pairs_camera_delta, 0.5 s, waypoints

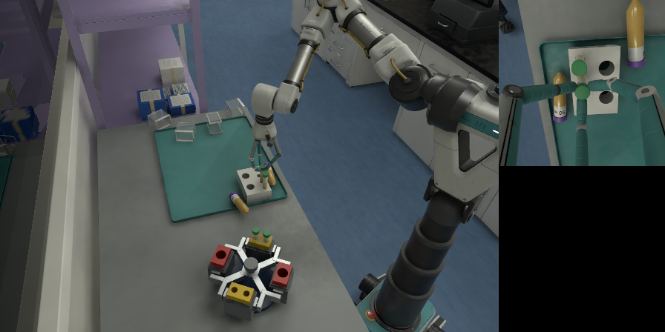R 47 3 1395, -1 75 66, -96 -19 20, 16, tips 0 -14 199, 13 7 199, -12 7 199. Base. Camera 1054, 1 -75 -66

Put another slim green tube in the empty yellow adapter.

position x=+0 y=-84 z=-87 grip=-15 thumb thumb_x=+0 thumb_y=+10 thumb_z=-3 index index_x=-13 index_y=-7 index_z=-5 middle middle_x=+13 middle_y=-8 middle_z=-5 | base forward=+0 left=+0 turn_left=+0.0
